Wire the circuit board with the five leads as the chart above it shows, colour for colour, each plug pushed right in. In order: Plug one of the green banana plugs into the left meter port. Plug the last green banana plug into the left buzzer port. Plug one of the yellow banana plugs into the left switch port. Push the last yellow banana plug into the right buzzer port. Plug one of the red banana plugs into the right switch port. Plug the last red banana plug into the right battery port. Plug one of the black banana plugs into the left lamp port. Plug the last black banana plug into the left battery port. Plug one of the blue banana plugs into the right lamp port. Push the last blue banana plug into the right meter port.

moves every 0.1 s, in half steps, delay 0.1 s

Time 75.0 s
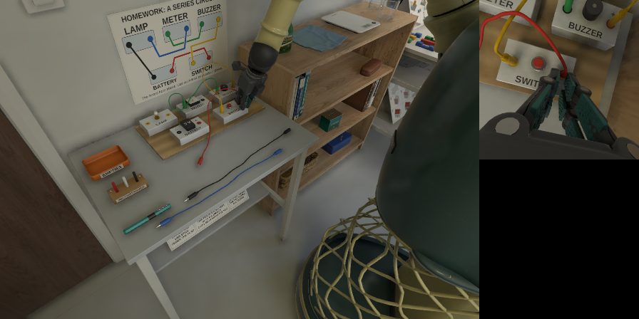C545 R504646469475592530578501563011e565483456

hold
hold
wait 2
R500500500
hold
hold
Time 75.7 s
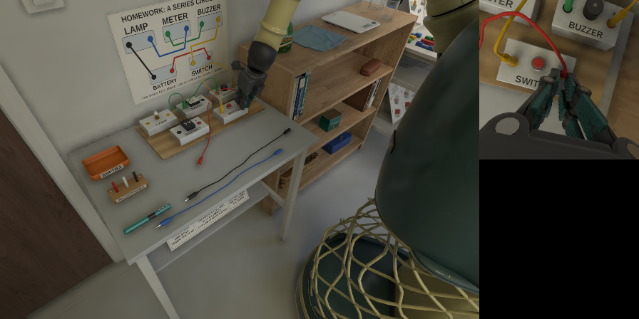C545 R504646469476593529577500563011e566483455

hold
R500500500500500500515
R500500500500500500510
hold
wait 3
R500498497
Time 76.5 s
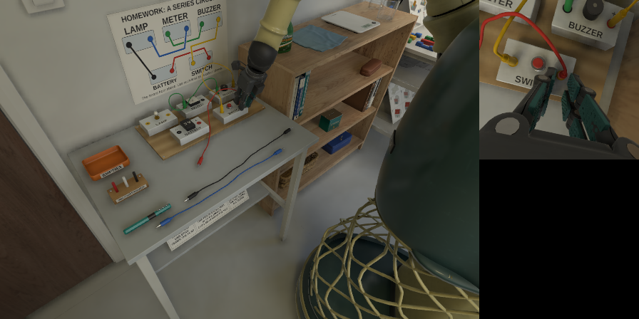C545 R504646469476593529577501563021e566483455

R506476491499500498500
R511448484
R517422477e570450492
R522408473e592448513
R515406466495504496500e599460541
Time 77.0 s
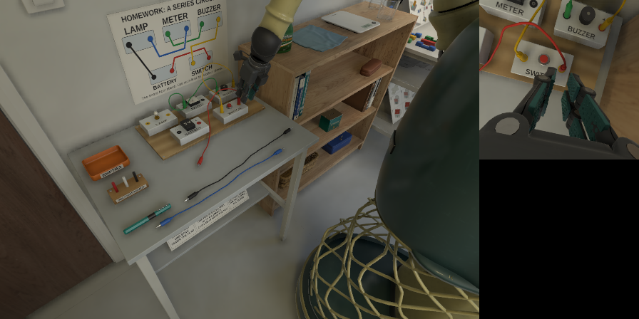C545 R507634465476593528577500563021e574476452

R506414455488508491500e590482565
R485442444479516486500e548518587
R466474438469524479500e500550596
R452496436463526475500e467570593
R448502434460526477500e457576583
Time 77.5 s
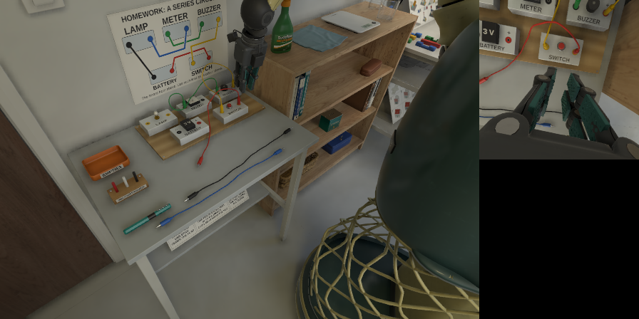C545 R504618451491599514586501552021e590475468

R450502435459528479500e456576574
R451502439458528481500e456578568
R452510443456528485500
R455516447455530487500
R457524450454530489500
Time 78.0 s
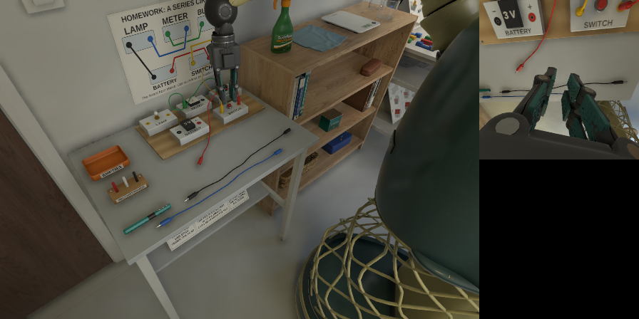C545 R491619434507597477596500528021e579494486

R459532456456528491500
R463540461455528494500e482606572
R467546463455530497500e490616576
R469552466454530499500
R469554466454530502500
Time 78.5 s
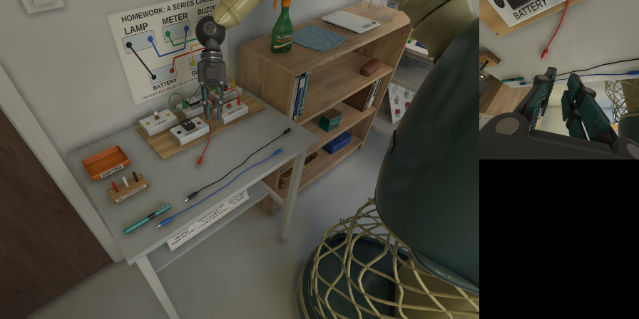C545 R481629422502579439600500503021e572519503

R470554467455528504500
R474552472456528505500
R480544477465524507500
R485534484475518507500
R492520489485512504500
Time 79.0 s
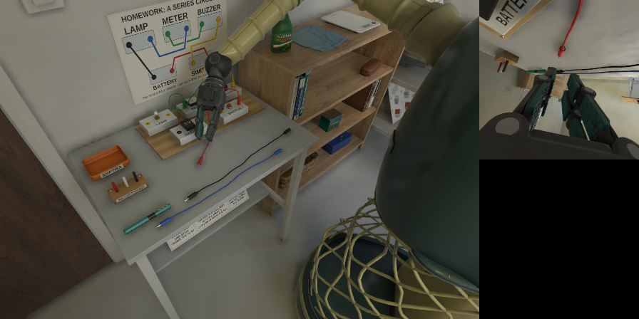C545 R474641414483553417598500480021e573551518

hold
hold
hold
hold
hold
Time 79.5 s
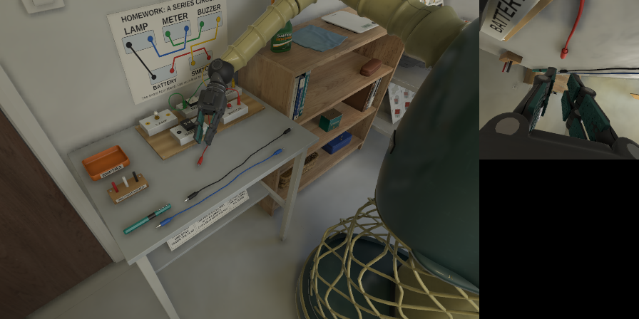C545 R473643413479549415597500476021e574559520

R495520486500496500503
R489540473500494500500
R488546471500494500500e465538484
R491540479500496500500e477532490
R496530488e484522492
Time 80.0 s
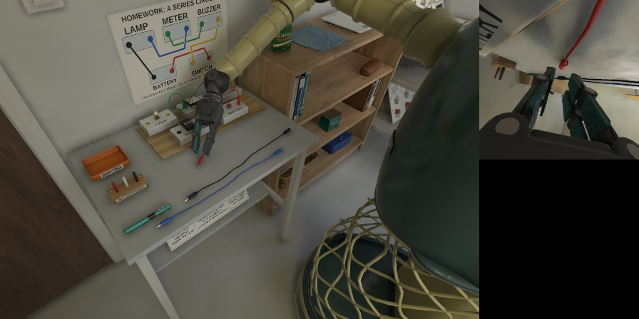C545 R471650408483549415598500481024e569564518

R497524492e488518494
R499512496e497510500
hold
hold
hold
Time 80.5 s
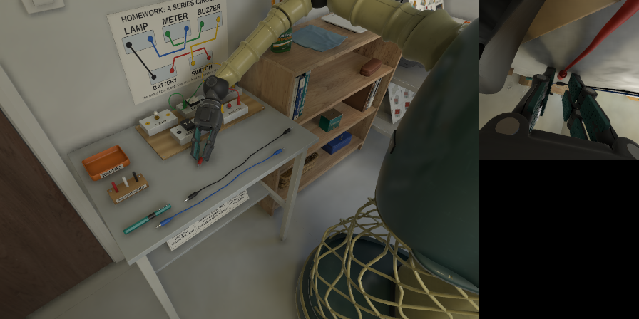C545 R471654407483549414598500481024e566568517

R502502499502500499476
hold
hold
R499502498
hold
hold
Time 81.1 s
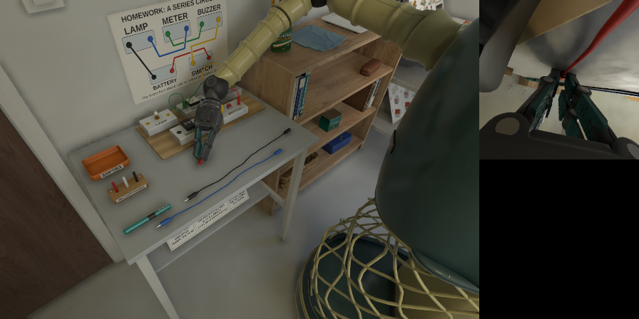C545 R471654407483550415598500481011e566567516

R498486501503500500500
R499458506506498501500
R496438511512492499500
R492434516520482497500
R487440522525470496500e471410455
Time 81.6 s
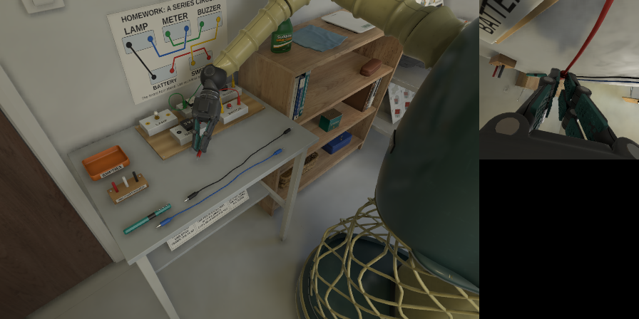C545 R470647409485553416599501483011e566558515

R484450525529462498500e460422445
R485458526530458500500e454430437
R485460524531456501500e458434434
R489460521532454506500e462440436
R489458521532454509500e468442439
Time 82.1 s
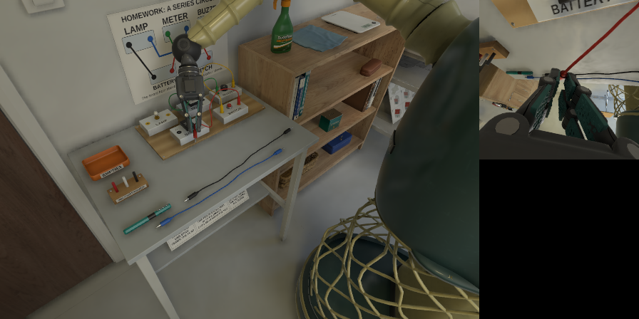C545 R466633416513574434598501520011e557538501

R491460522530456510500e474444442
R493462520531456511500e480448447
R496464521529456515500
R497464520528456517500
R501468522526456518500
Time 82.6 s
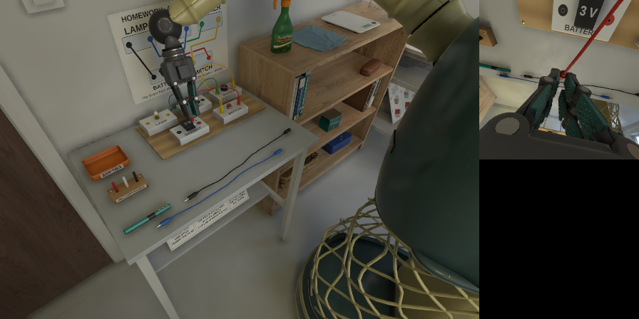C545 R465623422524590465582501558011e552524488

R502474519523456520500
R505484519523456523500e516462485
R506494521521458524500
R507502520518458527500
R509508518516458528500
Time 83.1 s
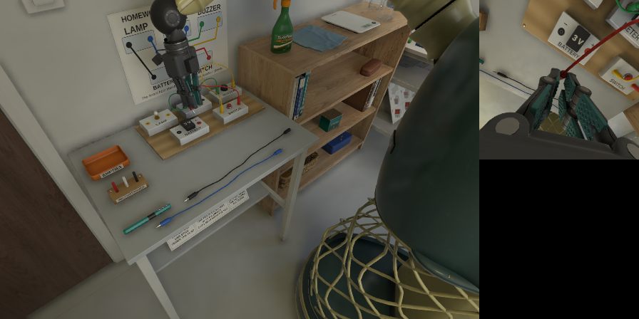C545 R466618428513599492552500585011e555512482

R511512522515458529500e533478517
R511512524510458530500e540486530
R511514527509458531500e545490536
R512516529506460531500
R511514532503460530500
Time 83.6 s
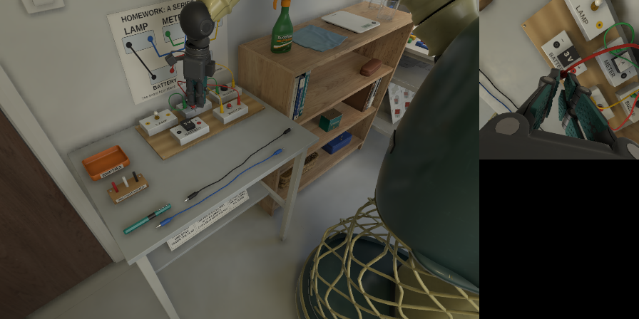C545 R468622434489599502518500598011e565507487

R511516534500458533500
R511516534497458532500e561526567
R511516534496460531500e561540574
R509516531495466526500e555544566
R505514526496474521500e543540553
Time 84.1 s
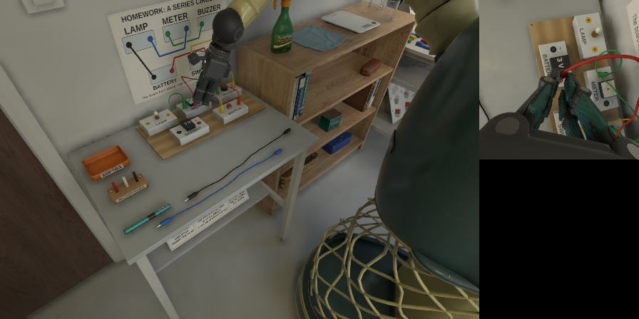C545 R471626444460591490476500597011e580512503

R503508518497484512500e528530534
Re514510515
hold
hold
hold
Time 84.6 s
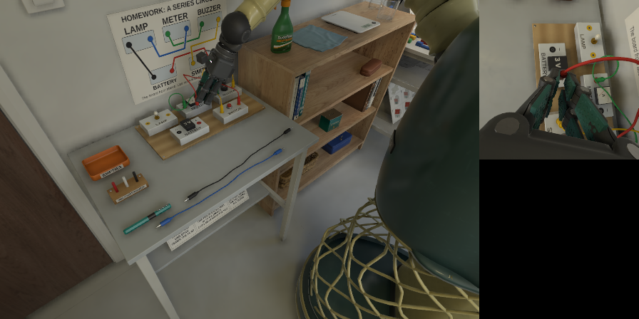C545 R472628446454587484467500594011e586518511

R500504500
R500528497
R498552494503502500500e470512490
R498564494504502502500e464516489
R499558496e467518490
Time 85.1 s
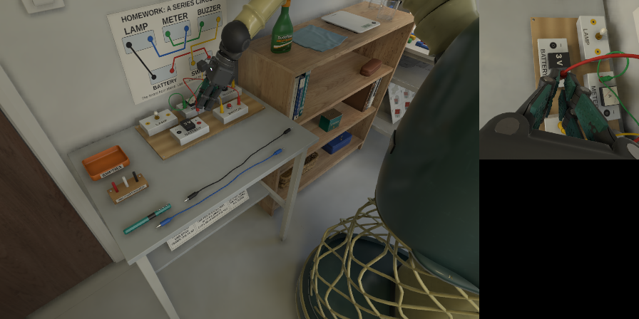C545 R471635446454588486468499595011e583519510

R500534497e481512495
R500512497e493502498
Re497500500
hold
hold
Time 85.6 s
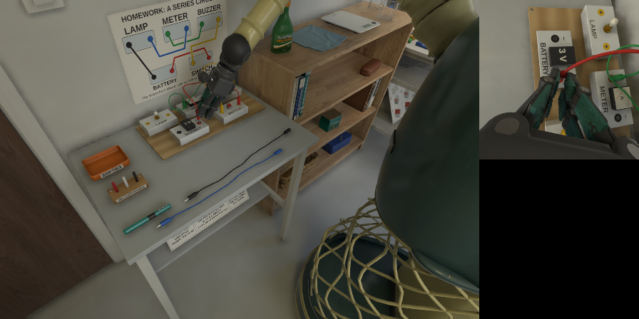C545 R471642445453587486468498595011e578521508

hold
R502500499
R502502499
R500508500
R500512500
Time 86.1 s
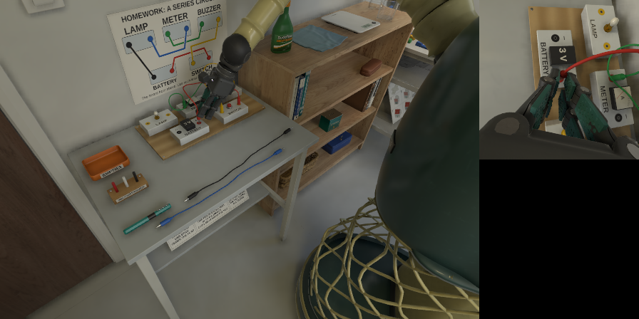C545 R471642445453587486468498595011e578521509

R500512500
R502514499502500499500
R502516499
R502516499
R502514499
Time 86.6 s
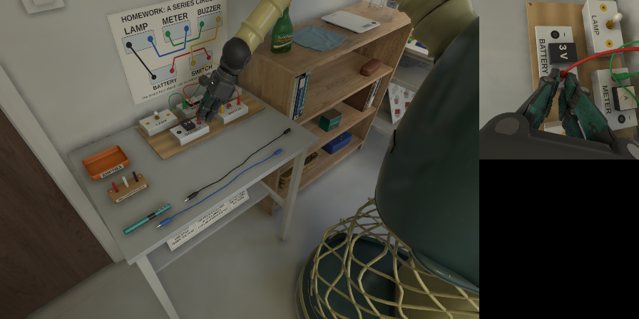C545 R471645446453587487468497595011e577522508

R502516499
R500520497
R500522497
R502522499
R502524499
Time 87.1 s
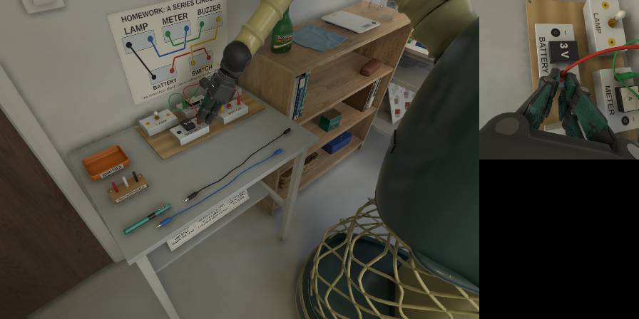C545 R471647446452587487468497595011e576524509

R502528499
R499502498500500497500
hold
hold
hold
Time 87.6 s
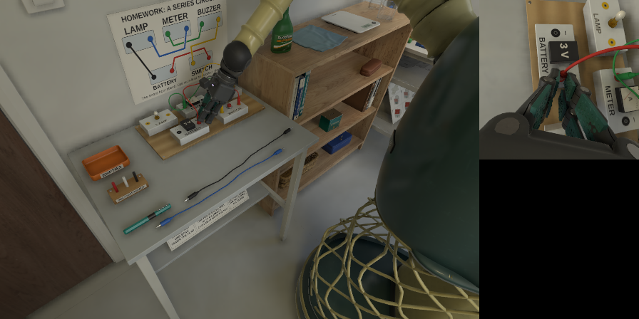C545 R471647446452587486468497595011e576524509

hold
hold
R500500500
hold
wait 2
R500500500500500500514
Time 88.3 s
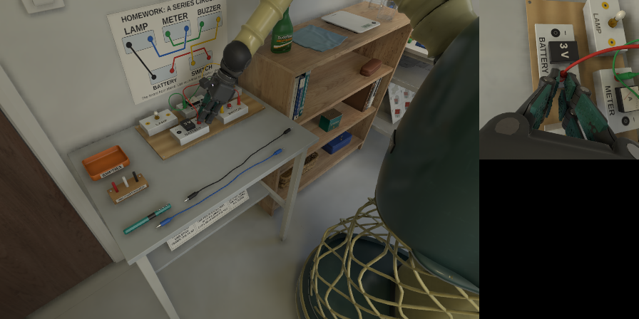C545 R471647446452587486468497595011e576524509

R500500500500500500510
hold
hold
R503490500502500499500
R514464502500500497500
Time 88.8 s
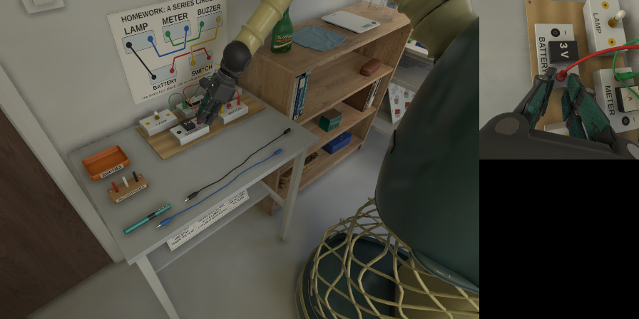C545 R471647446452587486468497595021e576524509

R526436505
R533414510e566456510
R538404511502500496500e574460514
R547408509504498489500e571462511
R556424505507494477500e555466503
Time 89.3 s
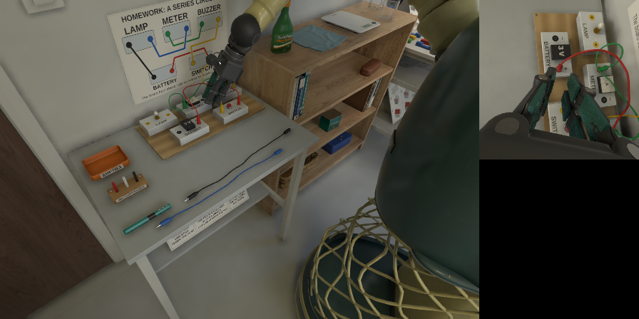C545 R479627448454588487468497595021e590514510

R564456494512490463500e520474490
R567484489516488455500e487476477
R568498486520488450500e466474465
R568498484520488450500e455474457
R568498484521488449500e448474451
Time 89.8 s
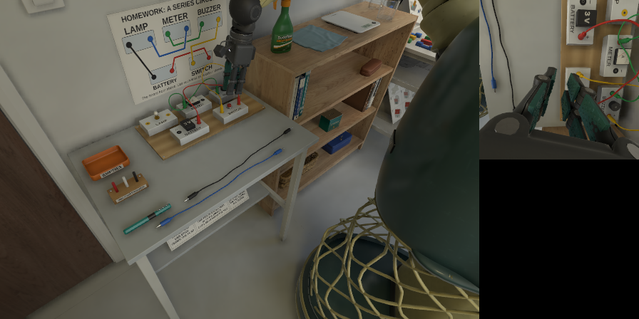C545 R497619447489599497459498591021e594506507

R566502485521488449500e440474445
R561510484523490450500e430480438
R558518484525490451500e421486432
R554526485528488451500e410496428
R549534485529488453500
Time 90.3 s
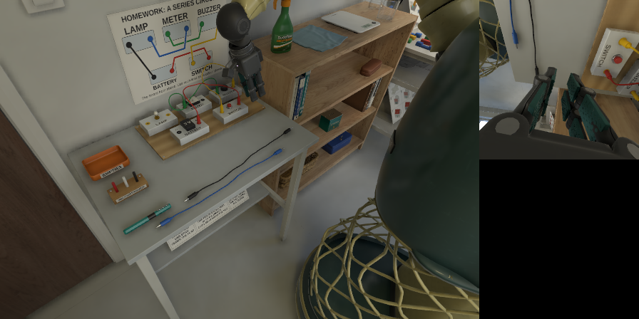C545 R513620444528595516450500587021e579500492

R545542483528488454500
R542548483529488455500
R542552483532488456500e394542413
R542552483532490456500e396556416
R541552484531490459500
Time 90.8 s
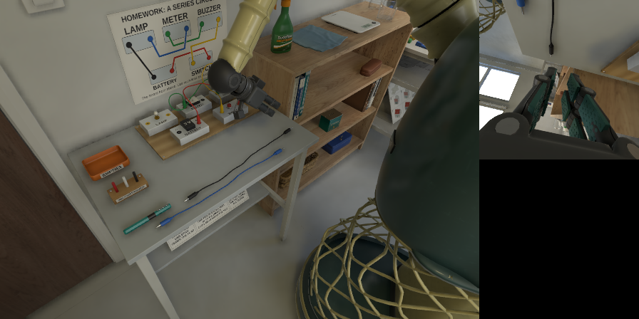C545 R526632439562564546440500580021e552505471

R536548485529490463500
R530538487524492472500
R520526493517494482500
R510512497508496491500
hold
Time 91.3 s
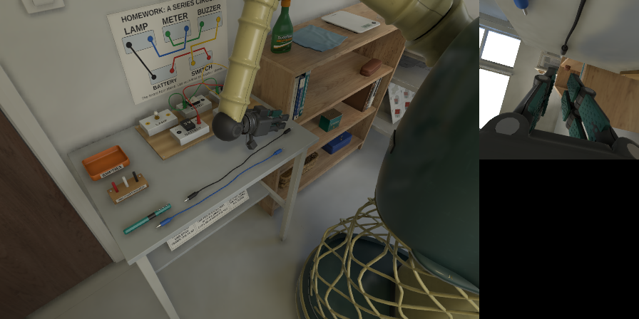C545 R534642437571535561435500576021e532520451

R500500500
hold
hold
R517520510498498501503e499512516
R532538519497496502500e497524522
R533546520497494502500
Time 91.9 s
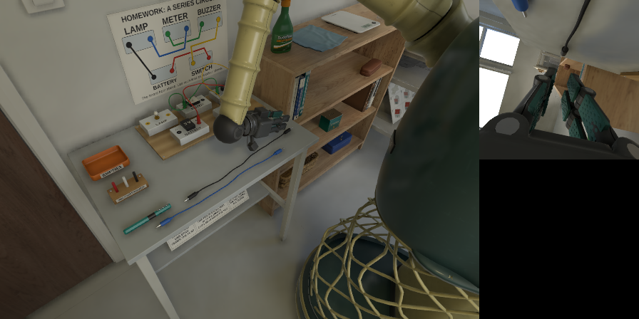C545 R534643437571534562434500576021e531522452

R525540516
R516532508
R508522504
R504512502
hold
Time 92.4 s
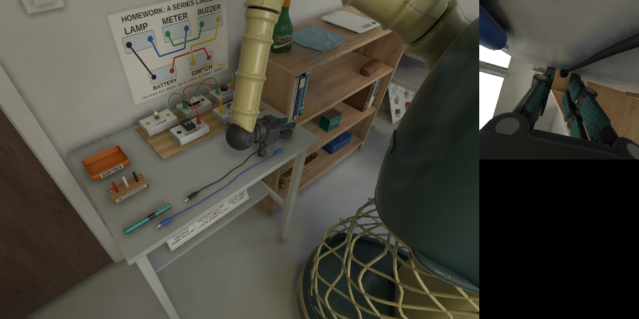C545 R541654441569536563432500573024e529527453

hold
hold
R501504502497500500490
R501504502497500500490
R503504500498500501478
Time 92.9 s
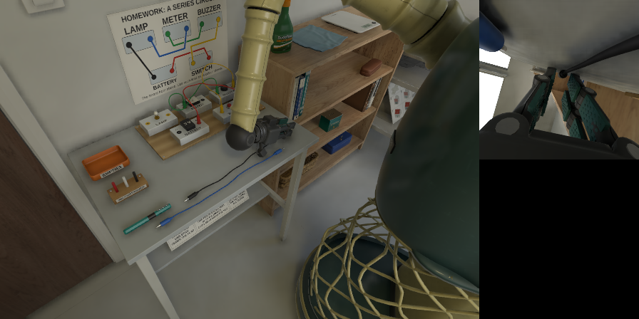C545 R541654441568536563432500573015e529527453

hold
R503504498499500498500
hold
R499490498496500501500e510492513
R494462499494500505500e526466521
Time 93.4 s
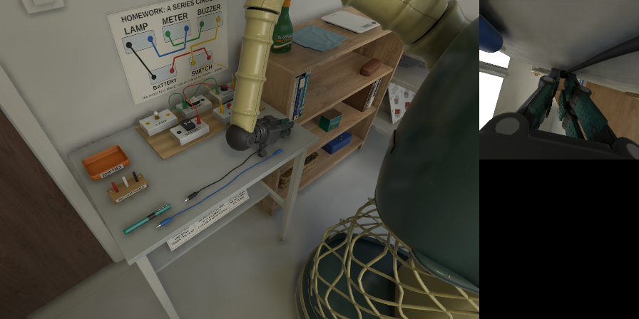C545 R541654441568536564432500573011e529527453

R477440503492506509500e542444529
R452434503488514514500e550442540
R428440507486524518500e552452549
R411450512484530522500e547470552
R403456511484532525500e540484553
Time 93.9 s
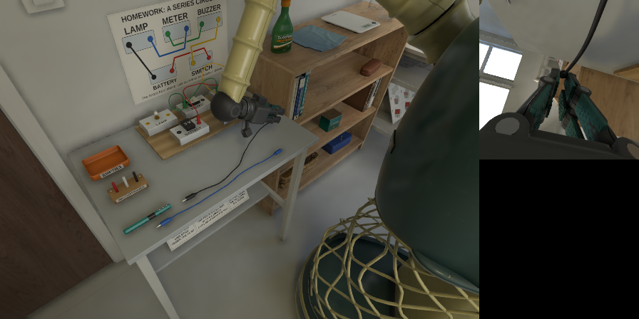C545 R529639442570551550442500581011e540515462

R400458511485534526500e535490546
R402460509486536528500e530492540
R403462508489534528500e527494532
R406460509490534530500e523494527
R406462506491536532500e521494521
